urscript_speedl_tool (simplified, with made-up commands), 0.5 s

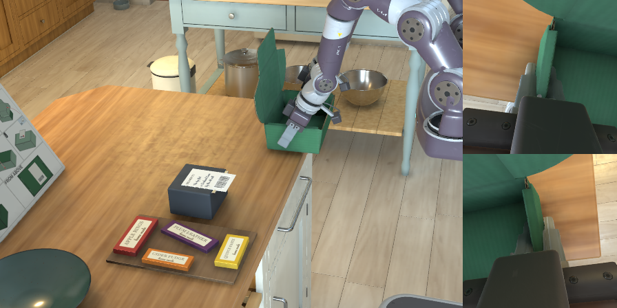R 156 943 1853, -44 89 13, 29 0 96, 13. L 98 946 1646, -45 88 13, 29 0 96, 13. Base. Camera 983, -3 51 86, 100 5 0

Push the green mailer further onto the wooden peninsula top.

right: speedl(in_tool([-0.001, 0.003, -0.001, 0.00, 0.00, 0.00]), a=5)
right: rq_move(255)
left: speedl(in_tool([-0.002, 0.001, -0.002, 0.00, 0.00, 0.00]), a=5)
left: rq_move(238)
set_base([0.006, 0.002, 0.000])
